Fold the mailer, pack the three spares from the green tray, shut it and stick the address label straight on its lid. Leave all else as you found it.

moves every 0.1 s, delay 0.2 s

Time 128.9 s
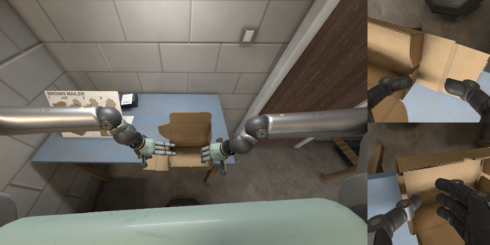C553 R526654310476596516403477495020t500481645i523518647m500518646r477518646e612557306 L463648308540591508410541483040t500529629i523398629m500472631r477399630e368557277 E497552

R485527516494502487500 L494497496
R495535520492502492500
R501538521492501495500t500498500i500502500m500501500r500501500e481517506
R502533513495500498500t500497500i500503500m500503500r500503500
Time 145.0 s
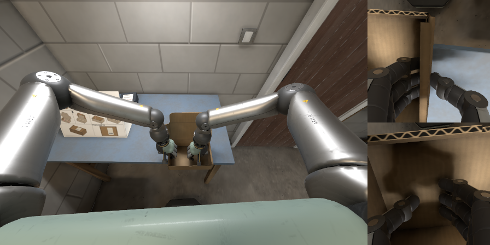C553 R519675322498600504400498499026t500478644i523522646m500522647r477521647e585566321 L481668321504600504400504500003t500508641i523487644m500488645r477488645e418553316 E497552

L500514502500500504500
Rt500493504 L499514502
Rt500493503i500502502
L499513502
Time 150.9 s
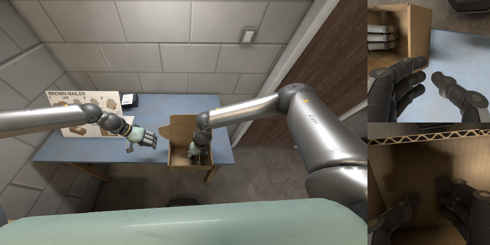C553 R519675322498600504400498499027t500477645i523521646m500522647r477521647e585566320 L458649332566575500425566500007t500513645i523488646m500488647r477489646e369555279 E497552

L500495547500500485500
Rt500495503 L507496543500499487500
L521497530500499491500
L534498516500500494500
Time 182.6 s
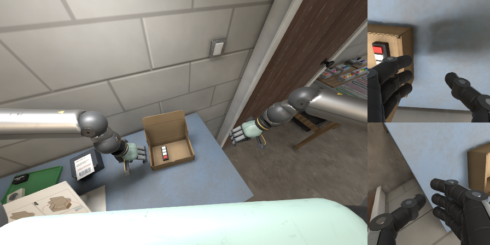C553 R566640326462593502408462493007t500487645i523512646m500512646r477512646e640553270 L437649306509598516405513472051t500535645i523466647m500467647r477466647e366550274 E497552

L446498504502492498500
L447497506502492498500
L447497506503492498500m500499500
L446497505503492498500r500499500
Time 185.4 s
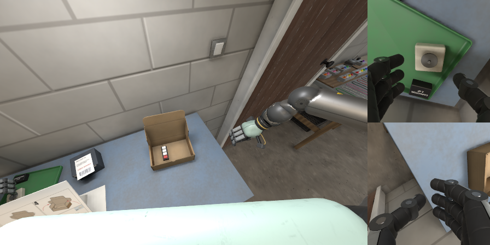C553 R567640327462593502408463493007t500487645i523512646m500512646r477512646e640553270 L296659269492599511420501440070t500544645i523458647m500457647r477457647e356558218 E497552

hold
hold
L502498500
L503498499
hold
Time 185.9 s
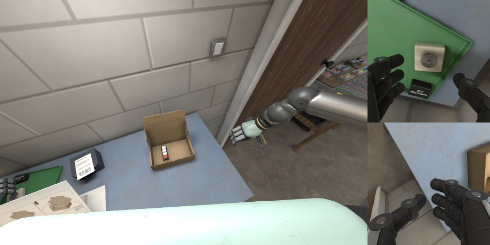C553 R566640327462593502408463493007t500487645i523512646m500512646r477512646e640553270 L296658269492599511420500440070t500544645i523458647m500457647r477457647e356558217 E497552

hold
hold
hold
L500511501500501500500
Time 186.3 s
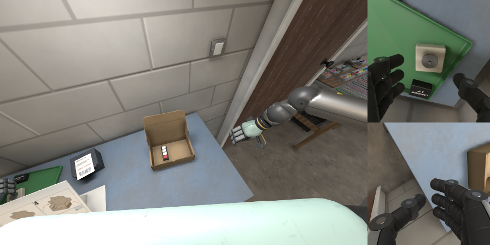C553 R566640327462593502408463493007t500487645i523512646m500512646r477512646e640553270 L296658268492599511420500439070t500544645i523458647m500457647r477457647e356558217 E497552

L498522501
L498525500
L499522499
L500520499
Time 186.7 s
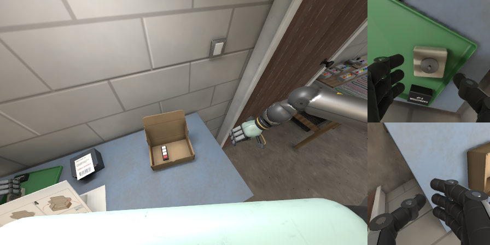C553 R566640327462593502408463493007t500487645i523512646m500512646r477512646e640553270 L296666269492599511420500440070t500544645i523458647m500457647r477457647e355559222 E497552

L501517499
L501509499
hold
L501500499500500501500i500499500
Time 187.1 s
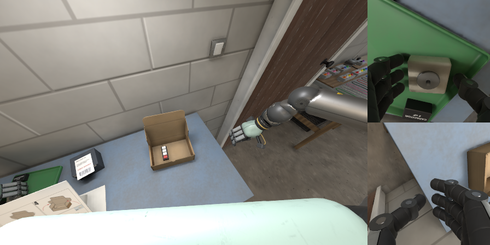C553 R566640327462593502408462493007t500487645i523512646m500512646r477512646e640553270 L295673269493599511420501440070t500544645i523458647m500457647r477457647e355559227 E497552

Lt500498500i500502500m500502500r500502500
Lt500495500i500505500m500505500r500505500
Lt500492500i500508500m500509500r500508500
Lt500489500i500510500m500510500r500510500
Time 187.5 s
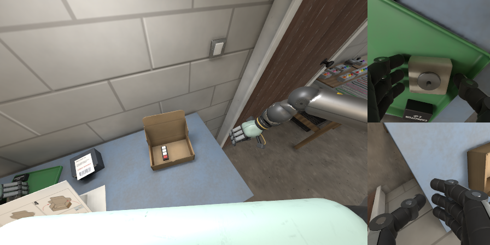C553 R566640327462593502408462493007t500487645i523512646m500512646r477512646e640553270 L296673269492599511420501440067t500543645i523459646m500459647r477459647e355559227 E497552

Lt500497500i500503500m500501500r500501500
Lt500493499i500505500m500503500r500503500
Lt500490498i500506500m500505499r500504499
Lm500505499
Lt500491498i500508499m500507499r500507499
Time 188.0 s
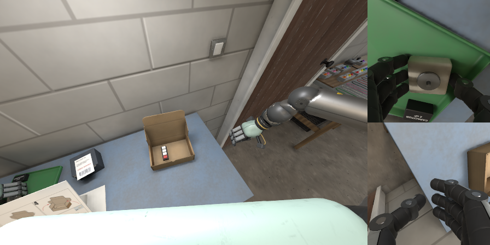C553 R566640327462593502408462493007t500487645i523512646m500512646r477512646e640553270 L296673269493599511420501440052t500535645i523464646m500465647r477465647e355559227 E497552

Lt500491498
hold
hold
L500488498
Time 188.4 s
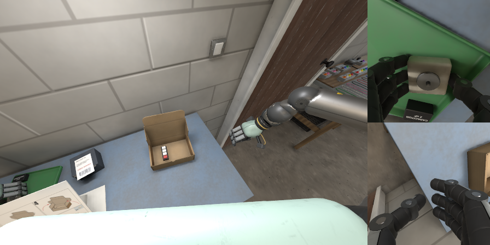C553 R566640327462593502408462493007t500487645i523512646m500512646r477512646e640553270 L296673269493599511420501440052t500535645i523465646m500466647r477466647e355559227 E497552

L502475499
L512463503
L523458506501501500500e503493469
L534462512501501499500e503495473
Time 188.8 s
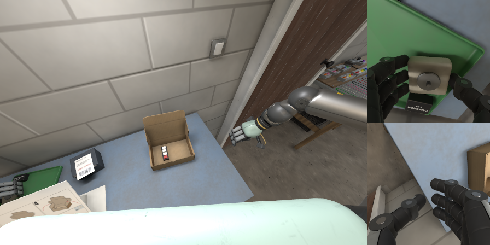C553 R567640327462593502408463493007t500487645i523512646m500512646r477512646e640553270 L299662270492599511420500440052t500535645i523466646m500466647r477466647e356558219 E497552

L542473518501501498500
L546484524502502497500
L548490526503502496500
L549493526503502496500
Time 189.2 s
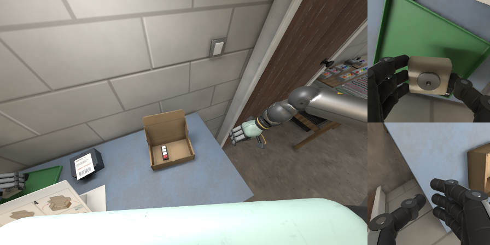C553 R566639327462593502408462493007t500487645i523512646m500512646r477512646e640553270 L317652279495599514418504442052t500535645i523466646m500466647r477466647e357556209 E497552

L549492525503502496500
L550492525503502496500e500504502
L548493525503501496500
L548493526504501496500
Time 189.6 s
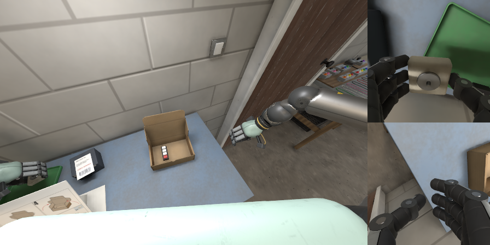C553 R566639327462593502408463493007t500487645i523512646m500512646r477512646e640553270 L335649289500598518417510444052t500535645i523466646m500466647r477466647e357557209 E497552

L549492526504502497500
L548492524503502497500
L548493524503502496500
L550494521502503497500
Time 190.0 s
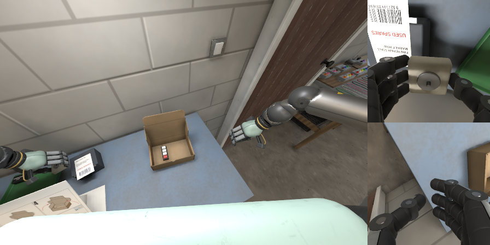C553 R566639327462593502408463493007t500487645i523512646m500512646r477512646e640553270 L359646302505597523417517447052t500535645i523466646m500466647r477466647e356557213 E497552

L552495518502504498500
L554496514501504498500
L554497509500505499500
L555498504500506500500
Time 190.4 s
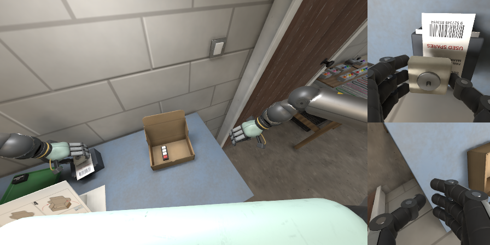C553 R566639327462593502408463493007t500487645i523512646m500512646r477512646e640553270 L379645309509596525415521451052t500535645i523466646m500466647r477466647e355556221 E497552

L555500499499506501500
L555501495498507502500
Re500500500 L555502494498507502500e503496544
L554502493498507502500e507495551
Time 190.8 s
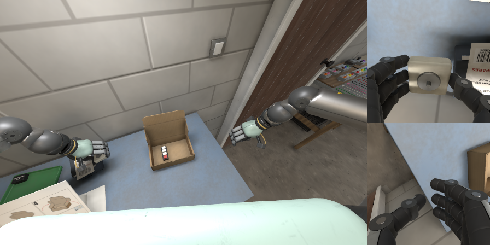C553 R566639327462593502408462493007t500487645i523512646m500512646r477512646e640553270 L406645309510597522410518460052t500535645i523466646m500466647r477466647e354556235 E497552

L555502493498508502500e511496556
L555502493497508502500e518495564
L555501494497507502500
L553501498498506502500
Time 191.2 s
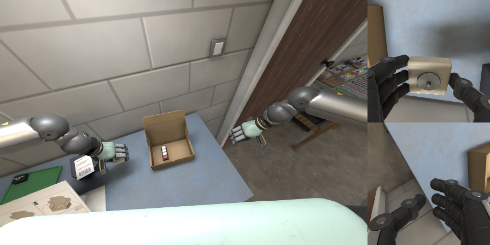C553 R566640327462593502408462493007t500487645i523512646m500512646r477512646e640553270 L427646307510598518406515469052t500535645i523466646m500466647r477466647e359553259 E497552

L554502503499504502500
L553501509499502503500
L552500514500501503500e557494561
Re498497502 L550500516500500502500e560485551
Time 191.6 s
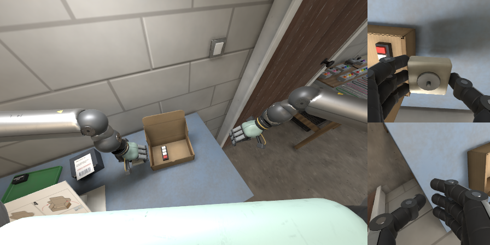C553 R566640327462593502408463493007t500487645i523512646m500512646r477512646e640553270 L450647308507599515404511474052t500535645i523466646m500466647r477466647e377553289 E497552

L549500517500500502500e561484543
L548499517500500502500e564482535
L549500518500500503500e562487529
L548501521500500503500e559496522
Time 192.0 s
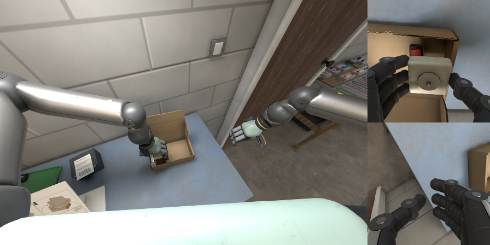C553 R566640326462593502408462493007t500487645i523512646m500512646r477512646e639553269 L475648316502599514404506474052t500535645i523466646m500466647r477466647e403546308 E497552

L542503523500500503500e551503515
L527506528500499502500e537506509
L513509530500499502500e523507505
L503506521500500501500
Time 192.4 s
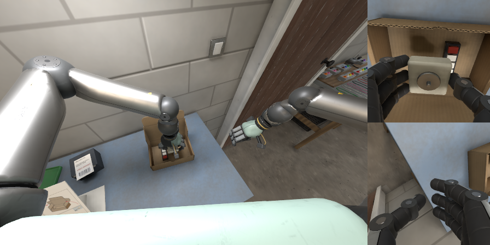C553 R566640326462592502408462493007t500487645i523512646m500512646r477512646e639553269 L489651327497599513404501473052t500535645i523466646m500466647r477466647e424546315 E497552

hold
hold
hold
hold
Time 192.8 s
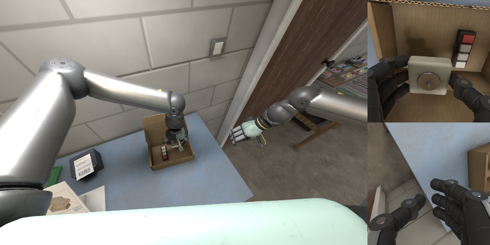C553 R566639326462593502408462493007t500487645i523512646m500512646r477512646e639552269 L490651331497599513404501474052t500535645i523466646m500466647r477466647e427547316 E497552

hold
L498500499
L497500499
hold
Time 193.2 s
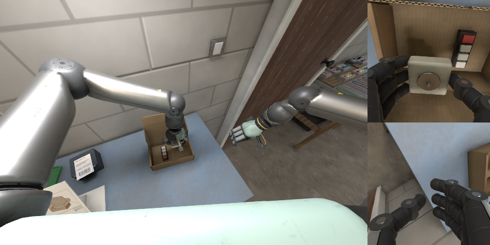C553 R566640326462593502408462493007t500487645i523512646m500512646r477512646e639552269 L490652331497599513404501474052t500535645i523466646m500466647r477466647e427547316 E497552

hold
hold
L498511503500500501500
L497523507
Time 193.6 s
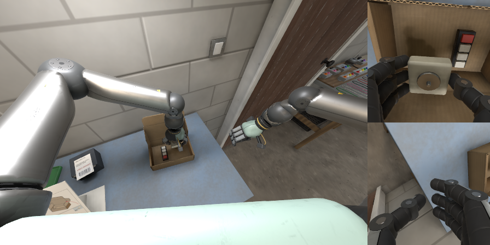C553 R566640326462593502408462493007t500487645i523512646m500512646r477512646e639552269 L490652331497599514404501474052t500535645i523466646m500466647r477466647e426547316 E497552

L497531509500500500500
L496531510
L496528507
L498523504
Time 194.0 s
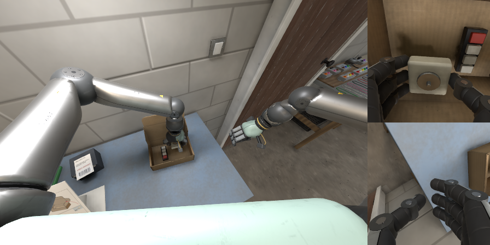C553 R566640326462593502408462493007t500487645i523512646m500512646r477512646e639552269 L489665335496599513404500473052t500535645i523466646m500466647r477466647e428555316 E497552

L499518500e505511500
L499515499t500493499i500504500m500504499r500504499e505508500
L499509499t500498500i500501500m500501500r500501500
Lt500501500i500499500m500499500r500499500
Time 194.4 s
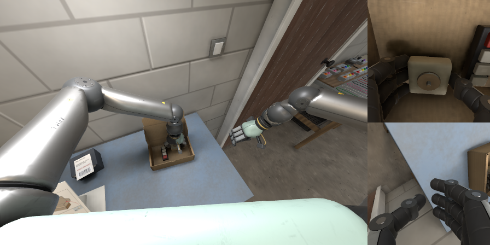C553 R566640326462593502408462493007t500487645i523512646m500512646r477512646e639552269 L489673336496599513404500473052t500535645i523466646m500466647r477466647e430560316 E497552

L499500499
Li500499500m500499500r500499500
Lt500501500i500498500m500499500r500499500
L499500499t500503500i500496500m500497500r500497500
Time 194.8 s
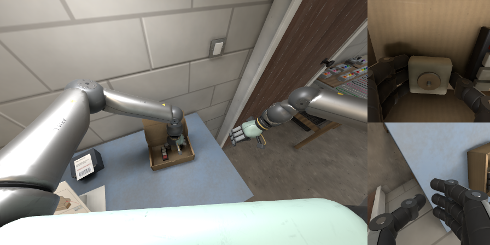C553 R566640326462593502408462493007t500487645i523512646m500512646r477512646e639553269 L489673336497599513404500473055t500537645i523465646m500465647r477465647e430561316 E497552

Lt500506500i500493501m500495500r500495500
Lt500505500i500492501r500495500
Lt500503500i500492501
Li500492501
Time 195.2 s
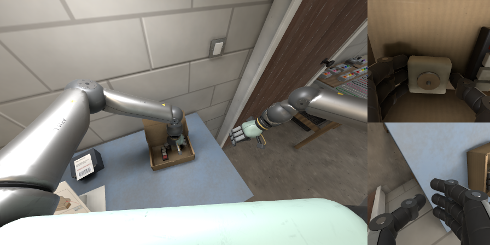C553 R566640326462593502408462493007t500487645i523512646m500512646r477512646e639552269 L488673336497599513404500473062t500541645i523462646m500461647r477461647e430561316 E497552

hold
Li500493501
hold
Li500493501
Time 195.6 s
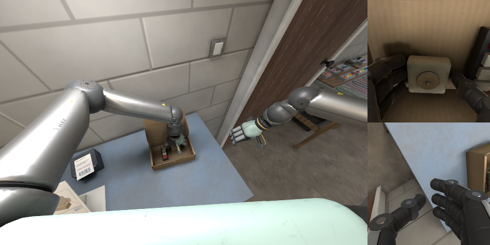C553 R566640326462593502408462493007t500487645i523512646m500512646r477512646e639553269 L488673336497599513404500474064t500542645i523459646m500460647r477460647e430561316 E497552

hold
hold
hold
Li500495500
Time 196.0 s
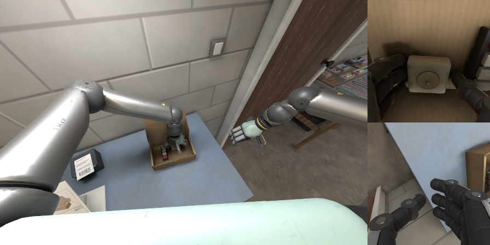C553 R566640326462593502408462493007t500487645i523512646m500512646r477512646e639553270 L488673336497599513404500474064t500542645i523458647m500460647r477460647e429561316 E497552

hold
hold
Li500497500
L499495498i500499500
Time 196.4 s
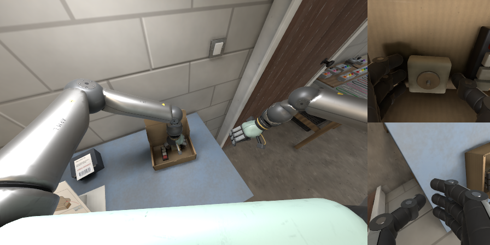C553 R566640326462593502408462493007t500487645i523512646m500512646r477512646e639552269 L489673336497599513404501474064t500542645i523455647m500460647r477460647e429561316 E497552

L499483497
L500468493i500503500
L501458485i500505500
L500457475t500497500i500502500m500503500r500503500e493472499
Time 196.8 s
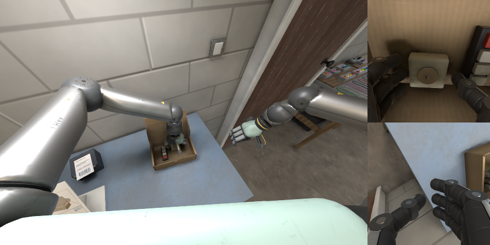C553 R566640326462593502408462493007t500487645i523512646m500512646r477512646e639552269 L489664334497599514404500474064t500542645i523455647m500460647r477460647e428557316 E497552

Re499500502 L495463465500499499500t500494500i500504500m500506500r500506500e487476497
L486472461501499497500t500490500i500507500m500510500r500510500e476483494
L469486463501499497500t500488500i500510500m500511500r500511500e461492490
L456493470500499496500t500488500i500512500m500512500r500512500e449496484
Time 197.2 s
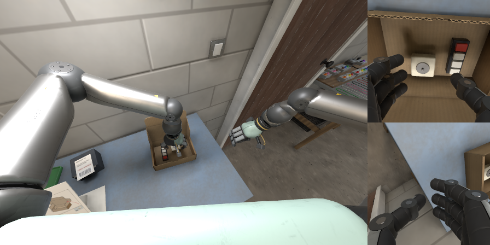C553 R566639326462592502408462493007t500487645i523512646m500512646r477512646e639552269 L484649320499599515404504473052t500536645i523461647m500466647r477466647e421546315 E497552

L449498475499500496500t500489500i500512500m500511500r500511500e441500477
L447499478500501497500t500495500i500512500m500505500r500505500e437502470
L447499480500501497500t500495500i500505500m500504500r500504500e439502463
L447499480500500497500i500505500e436503453
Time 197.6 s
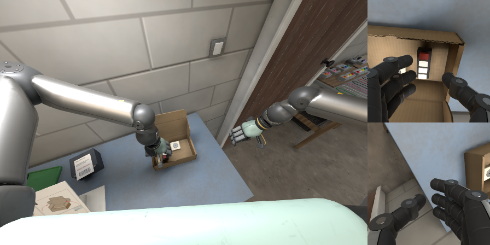C553 R566639326462593502408462493007t500487645i523512646m500512646r477512646e640552269 L466649311504599515404508473032t500526645i523473647m500477647r477477647e397546305 E497552

L447499483500498497500t500497499i500500499e438505444
L446499488501495497500t500499500i500501500e444506437
L445498494502492497500i500502500e452506433
L445497499502490497500
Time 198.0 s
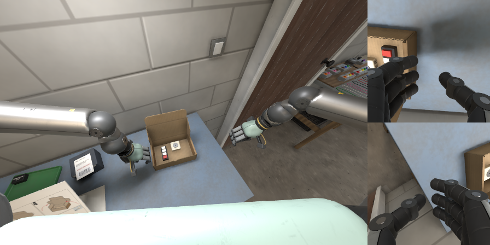C553 R566639326462592502408462493007t500487645i523512646m500512646r477512646e640552269 L443648305508598516406513470027t500523645i523476646m500479647r477478647e371547281 E497552

L445497502502488498500
L445498503503487498500
L445496505503487498500i500501500
L446496504503487498500
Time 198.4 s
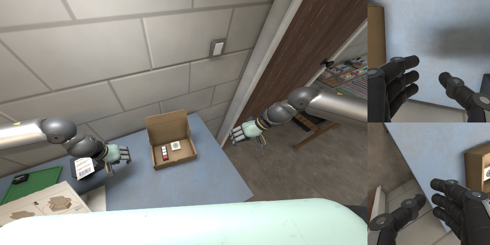C553 R566640327462593502408462493007t500487645i523512646m500512646r477512646e640552270 L419648306509597521412518455027t500523645i523478647m500479647r477478647e356552250 E497552

L445497504503486498500
L446497504503486498500
L445497503503486498500e502512461
L445498501503486498500e503513465
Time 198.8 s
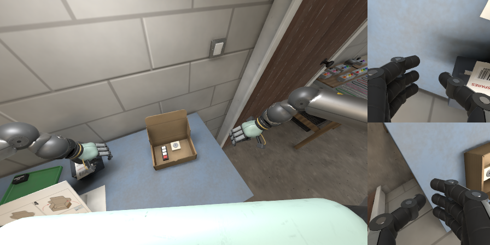C553 R566640327462593502408462493007t500487645i523512646m500512646r477512646e640552270 L392646309507596528425523438027t500523645i523479647m500479647r477478647e354557227 E497552

L446499498504485498500
L446499495504484499500
L446501492503484499500
L447501490503483499500e506509478
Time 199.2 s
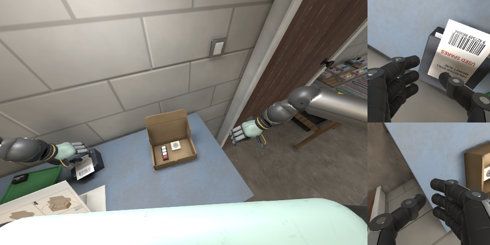C553 R566639327462593502408462493007t500487645i523512646m500512646r477512646e640552270 L371645308503594533440528425027t500523645i523479647m500479647r477478647e356561213 E497552

L448503487504482499500
L449503485504481499500
L448504483504481499500e506506484
L447504483504481499500e505506488
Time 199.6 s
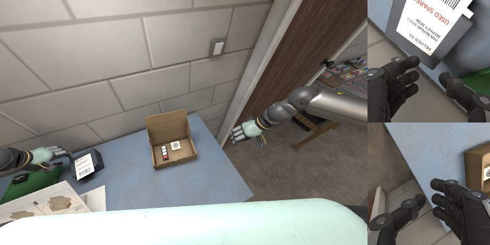C553 R566640327462593502408462493007t500487645i523512646m500512646r477512646e640552270 L345647302495592538465534413027t500523645i523479647m500479647r477478647e359564204 E497552

L449503483504481499500e504507492
L450504484504482499500e502504496
L450505487504482499500e500503501
L451507489503483500500e498501506
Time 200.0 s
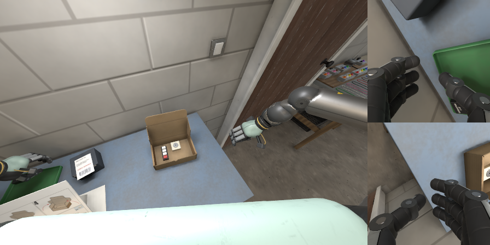C553 R566640327462593502408462493007t500487645i523512646m500512646r477512646e640552270 L322649295487590541491540409027t500523645i523479647m500479647r477478647e361567199 E497552

L452509492504484500500e497502510
L455511494504485500500e496502513
L457512497504487501500
L459513499504488501500
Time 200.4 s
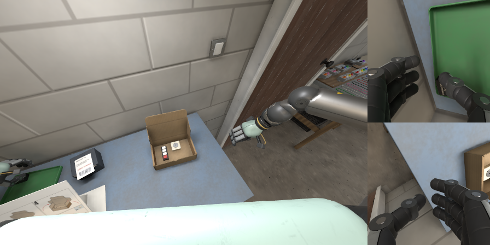C553 R566640327462593502408463493007t500487645i523512646m500512646r477512646e640552270 L301654292478588542512545412027t500523645i523479647m500479647r477478647e360568203 E497552

L462512499504488501500
L470508499503490501500
L485503498
hold
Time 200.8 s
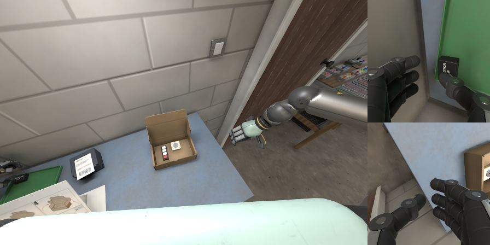C553 R566639327462593502408463493007t500487645i523512646m500512646r477512646e640552270 L286658292471586542525549417027t500523645i523479647m500479647r477478647e357567212 E497552

hold
L502499499
hold
hold
